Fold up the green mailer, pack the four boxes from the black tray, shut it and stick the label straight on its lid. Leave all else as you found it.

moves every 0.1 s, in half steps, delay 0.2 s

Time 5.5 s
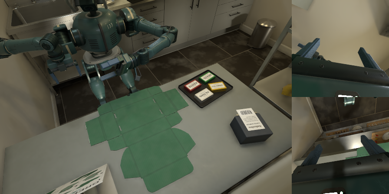C550 R389651416500600500589500545110e315609427 L442625392412504453515408465110e528631482

L512584548505538442500e488480487
L530592545510532441500e489480488
L545586539512528442500e490476493
L560578536515524442500e489478491
L572568532518518443500e490482493
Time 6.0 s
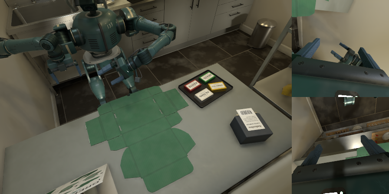C550 R389651416500600500589500545110e315608427 L447647403416552484456418464110e525625479

L577558528517514446500e490482493
L580548526519510447500e489484491
L580536526518508450500e490484493
L579526524519504454500e491484494
L575518522517502458500e493486497
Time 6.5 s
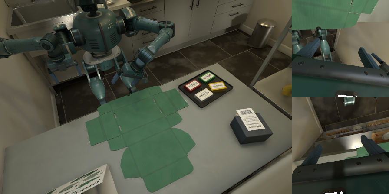C550 R389651416500600500589500545110e315608427 L467661411450586504420455461110e523621478

L568510520515502462500e493486497
L562504517514500468500e493488497
L553500516513498473500e495492496
L544498513511498477500e495496496
L533496511509498481500e496496498
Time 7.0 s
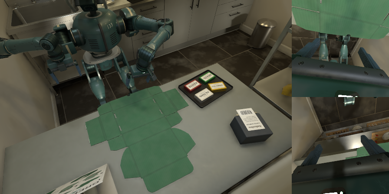C550 R389651416500600500589500545110e315608427 L483664416477596516411486457110e521618477

L523498508507498485500
L515498504
L507500503500500497500
hold
hold
